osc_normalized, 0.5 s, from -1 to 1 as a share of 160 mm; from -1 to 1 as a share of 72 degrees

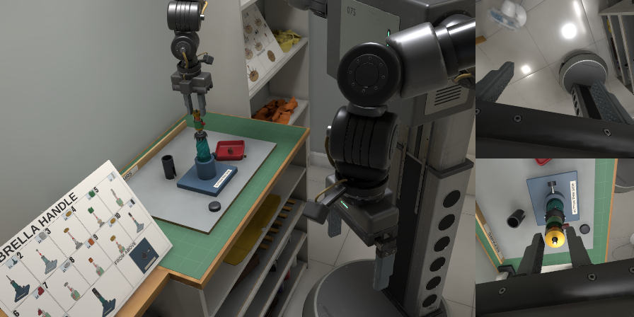R 476 -345 270, 0 0 -100, -71 71 0, 32. L 453 441 382, 0 0 -100, 0 -100 0, 110. Base. Camera 757 845 902, -26 -79 -56, -92 37 -10

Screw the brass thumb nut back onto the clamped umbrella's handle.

[0.003, -0.005, -0.002, -0.001, -0.001, 0.826, 0.41, 0.000, 0.000, 0.000, 0.000, 0.000, 0.000, -1.00, 0.000, 0.000, 0.000]
